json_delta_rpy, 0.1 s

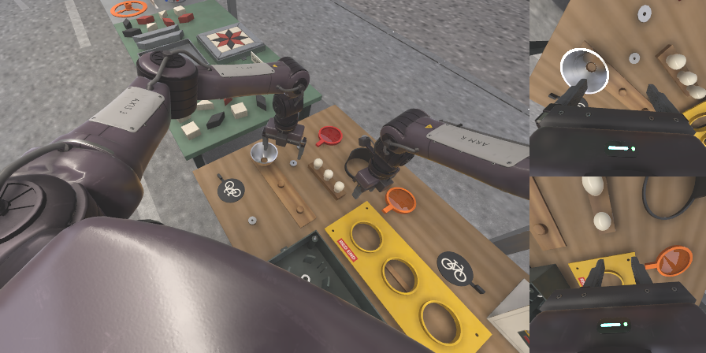R 569 -77 106, 0 0 -100, 81 -59 0, 48. L 587 213 117, 0 0 -100, 16 -99 0, 110. Base. Camera 122 35 746, 47 25 -85, 47 -88 0

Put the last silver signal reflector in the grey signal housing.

{"left": {"position": {"x": -0.1, "y": -0.3, "z": 0.1}}, "base": {"forward": 5.4, "left": 3.7, "turn_left": 1.6}}
